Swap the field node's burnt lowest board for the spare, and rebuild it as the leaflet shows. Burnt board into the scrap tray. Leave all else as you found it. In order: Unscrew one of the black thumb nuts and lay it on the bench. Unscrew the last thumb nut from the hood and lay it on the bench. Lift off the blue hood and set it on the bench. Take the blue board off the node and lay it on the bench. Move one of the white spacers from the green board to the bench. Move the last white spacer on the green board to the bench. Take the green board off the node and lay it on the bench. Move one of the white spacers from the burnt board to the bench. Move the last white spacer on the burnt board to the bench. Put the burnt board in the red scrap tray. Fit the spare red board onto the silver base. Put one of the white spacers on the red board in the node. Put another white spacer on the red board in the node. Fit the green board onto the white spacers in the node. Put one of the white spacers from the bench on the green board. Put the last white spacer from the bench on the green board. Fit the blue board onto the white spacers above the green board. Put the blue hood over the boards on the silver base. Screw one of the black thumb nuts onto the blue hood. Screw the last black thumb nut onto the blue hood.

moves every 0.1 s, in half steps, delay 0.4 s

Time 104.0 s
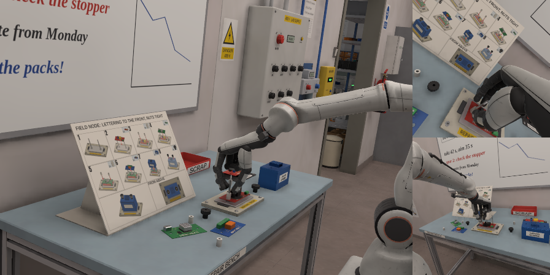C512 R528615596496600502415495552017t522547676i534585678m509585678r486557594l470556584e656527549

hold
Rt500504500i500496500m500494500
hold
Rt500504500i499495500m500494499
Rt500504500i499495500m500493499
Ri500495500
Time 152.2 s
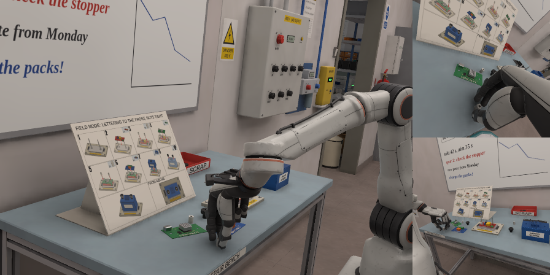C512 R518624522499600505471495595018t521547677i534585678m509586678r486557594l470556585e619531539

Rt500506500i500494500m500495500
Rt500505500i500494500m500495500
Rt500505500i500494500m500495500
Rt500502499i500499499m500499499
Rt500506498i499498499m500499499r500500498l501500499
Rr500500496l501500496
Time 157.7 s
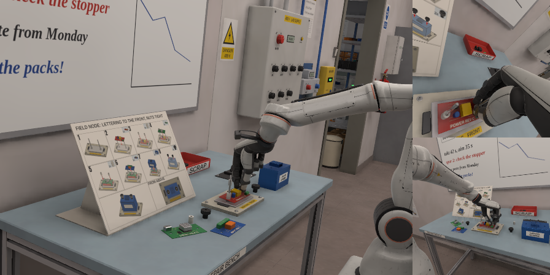C512 R539617614499600505470495595003t522554677i534578678m509579678r486559584l469558576e650526551

Rt500499500i500501500m500501500
R503500501t500498500i500502500m500502500
Rt500498500i500503500m500503500
Rt500497500i500503500m500503500
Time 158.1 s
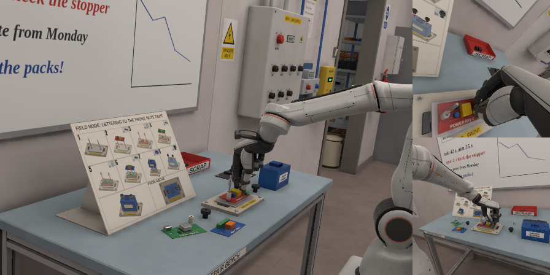C512 R539617614499600505470495595003t522554677i534578678m509579678r486559584l469558576e650526551

Rt500491500i499509500m500508500r500499503l500499502
Rt500484500i500513500m500513500r500497505
Rt500477499i500516500m500516500r500497505l500499502
Rt500481500i500516500m500517501r500498504l501500502
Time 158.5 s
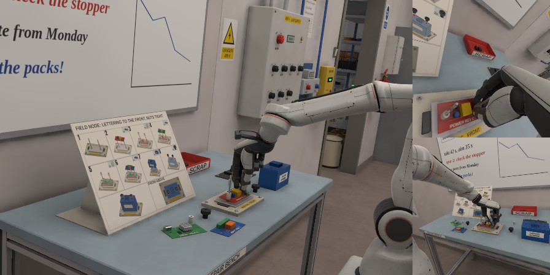C512 R540617614499600505471495595008t521552677i534581678m509582678r486559584l469558576e650526551

Rt500491500m500510500r500500503l501500502
Rt500499501i500505500m500504500r500500503l501500502
Rr500501502l500500502
Rt500501500r500501502l500500502
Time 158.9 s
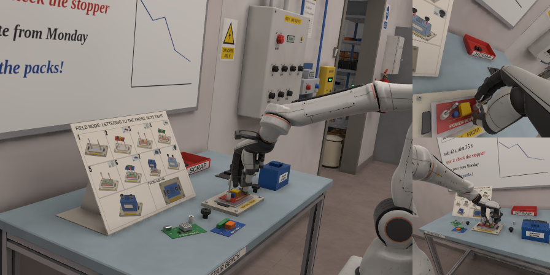C512 R540617614499600505471495595043t521532676i534597678m509598678r486556589l469557579e650526551

R500486500r500501502l500500502
R501464502
R501446502l501499502
R501438502
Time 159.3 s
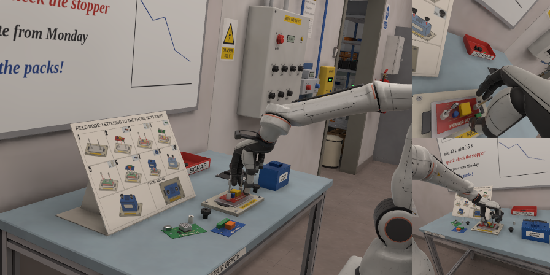C512 R540617614499600505470495595055t521528677i534604678m509604678r486557593l469557582e650526551

R500434500
R500436500
R496442491
R488450479499498498500
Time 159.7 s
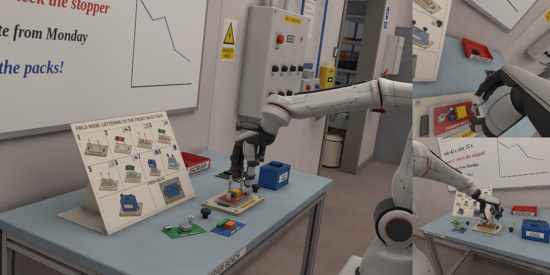C512 R540606614498600505471495595055t521528677i534604678m509604678r486557594l470556584e653526551

R476466458499494498500
R462488434497490499500
R453504418497490499500
R450508413497490499500
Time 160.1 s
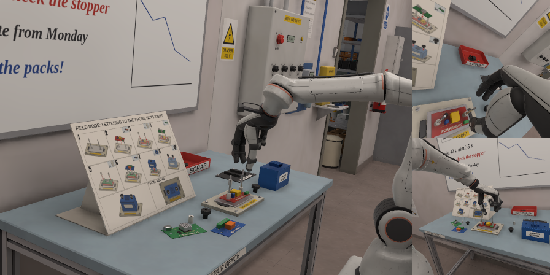C512 R538594611499600505470495595055t521528677i534604678m509604678r486557594l470556584e653527551

R450510413497488499500
R451512415497488499500
R452520412496488501500
R452528412496488501500
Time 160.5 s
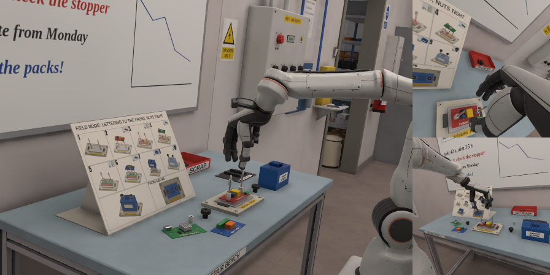C512 R529593595499600504463496593055t521528677i534604678m509604678r486557594l470556584e649526553

R452532416496490501500
R453536418496490501500
R453538418496488501500
R454536420496488501500
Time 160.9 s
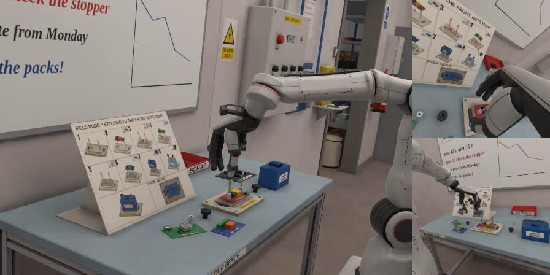C512 R518597576499600503455497589055t521528677i534604678m509604678r486557594l470556584e640526553

R456536421496490501500
R457534423496490501500
R463534436497492499500
R476534458498494501500
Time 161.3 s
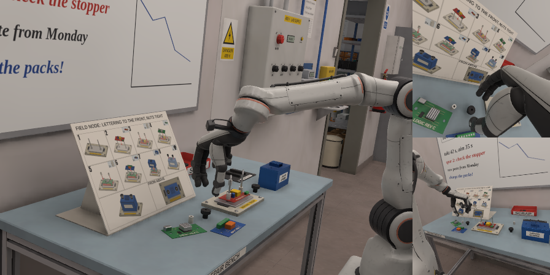C512 R507605557500600502448499586055t521528677i534604678m509604678r486557594l470556584e629527550

R488526479497496502500
R498510494
hold
hold
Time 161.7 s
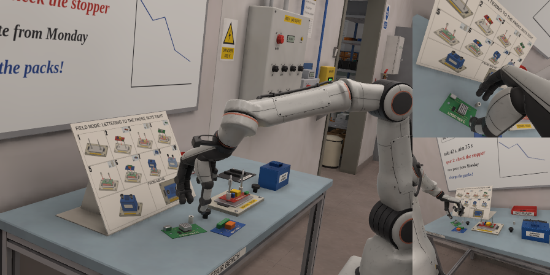C512 R499612543501600501444499583055t521528677i534604678m509604678r486557594l470556584e619530546

hold
hold
hold
hold
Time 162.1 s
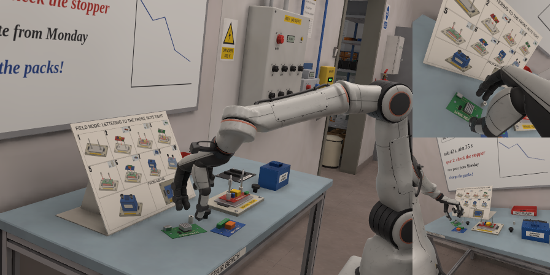C512 R498614542500600500443500582055t521528677i534604678m509604678r486557594l470556584e619530546

R502496503
hold
R503498501
hold
R498508497
R488524494
R487534492
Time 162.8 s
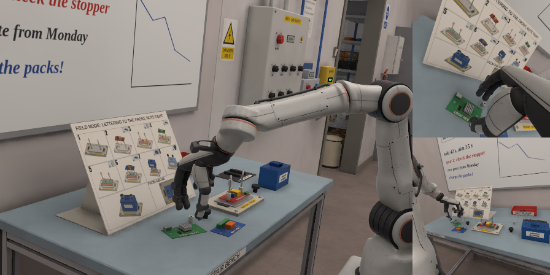C512 R499614542500600500443500582055t521528677i534604678m509604678r486557594l470556584e619530546

R492534496
R499530498
R503530501
R503522501
